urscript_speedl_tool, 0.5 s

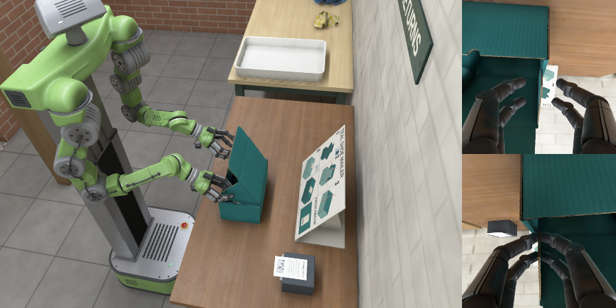R -78 1150 855, 82 53 -20, 26 -3 97, 0, tips 18 -6 146, 18 7 146, -18 7 146, -18 -6 146. L -70 1124 1083, 83 53 -16, 18 2 98, 48, tips 18 35 146, 18 -30 147, -18 -30 147, -18 31 146. Base. Camera 1305, -5 73 68, 100 6 0

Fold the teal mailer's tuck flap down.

speedl(in_tool([0.000, 0.000, -0.002, 0.00, 0.00, 0.00]), a=5) # right
rq_move(255) # right
set_thumb([0.000, 0.000, 0.000]) # right
set_index([0.000, 0.000, 0.000]) # right
set_middle([0.000, 0.000, 0.000]) # right
set_ring([0.000, 0.000, 0.000]) # right
speedl(in_tool([-0.167, 0.065, -0.130, 0.14, 0.14, 0.85]), a=5) # left
rq_move(153) # left
set_thumb([0.000, 0.000, 0.000]) # left
set_index([0.000, 0.000, 0.000]) # left
set_middle([0.000, 0.000, 0.000]) # left
set_ring([0.000, 0.000, 0.000]) # left
set_base([0.000, 0.000, 0.000])
